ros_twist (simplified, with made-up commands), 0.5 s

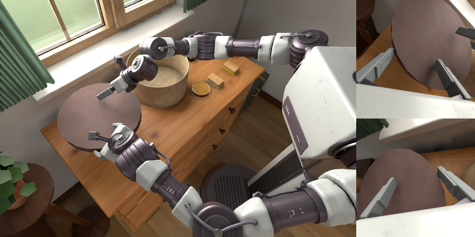R 762 -249 177, 71 -14 -69, -42 -87 -25, 104. L 736 -22 172, 53 -48 -70, -48 -85 21, 104. Camera 525 325 847, -6 -54 -84, -100 2 6

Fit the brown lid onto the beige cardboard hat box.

right_twist: {linear: {x: -0.123, y: -0.168, z: 0.083}, angular: {x: 0.00, y: 0.00, z: 0.00}}
right_gripper: {position: 0.104}
left_twist: {linear: {x: -0.123, y: -0.168, z: 0.082}, angular: {x: 0.00, y: 0.00, z: 0.00}}
left_gripper: {position: 0.104}
